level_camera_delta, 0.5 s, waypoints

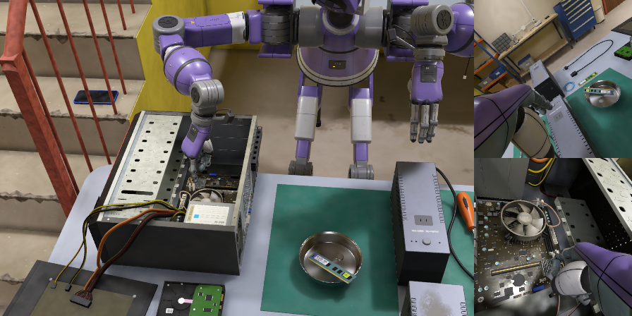R -157 1134 1151, 28 94 20, -76 34 -56, 0, tips 33 78 94, 29 110 122, 5 40 64, -10 37 59. L 345 885 1001, 0 100 0, 15 0 99, 96, tips 15 12 123, 21 -106 124, 4 -106 125, -13 -107 122. Camera 1194, -5 70 71, 100 7 0

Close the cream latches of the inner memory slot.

R499498488500500500500t500500500i501501499m500500500r500500500 L500500500
